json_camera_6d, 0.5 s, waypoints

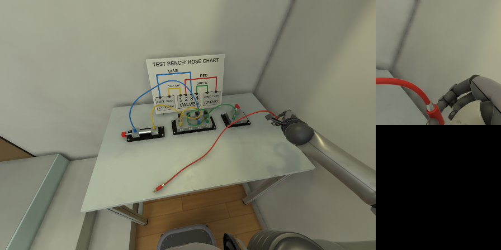R 395 -25 594, -6 12 99, 74 -66 12, 3, tips 14 27 90, 15 48 92, 6 38 53, -8 36 48. Base. Camera 581, 0 -67 -74
{"arm": {"position": [0.395, -0.025, 0.594], "rotation": [-0.674, -0.737, 0.049, 0.736, -0.665, 0.125], "gripper": 0.003, "thumb": [0.014, 0.027, 0.090], "index": [0.015, 0.048, 0.092], "middle": [0.006, 0.038, 0.053], "ring": [-0.008, 0.036, 0.048]}, "base": [0.000, 0.000, 0.000]}

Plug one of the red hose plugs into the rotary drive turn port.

{"arm": {"position": [0.355, -0.056, 0.663], "rotation": [-0.175, -0.945, -0.276, 0.980, -0.194, 0.044], "gripper": 0.000, "thumb": [0.016, 0.037, 0.085], "index": [0.018, 0.038, 0.085], "middle": [0.006, 0.038, 0.053], "ring": [-0.008, 0.036, 0.048]}, "base": [0.000, 0.000, 0.000]}
